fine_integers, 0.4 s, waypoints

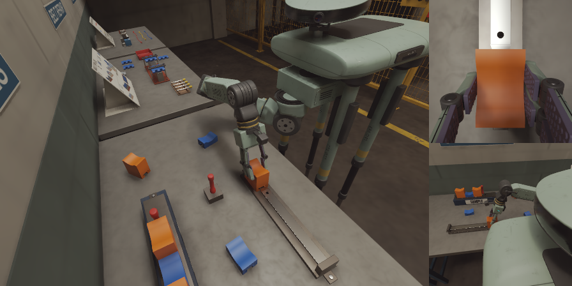R 491 177 75, -1 35 -94, 100 1 -1, 46. Base. Camera 766 583 598, -25 -73 -64, -91 40 -9
49084,17715,7450,-20148,-20284,-3584,4559,0,0,0

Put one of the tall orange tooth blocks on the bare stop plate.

48875,33844,7461,-20131,-20292,-3588,3297,-16,18,7
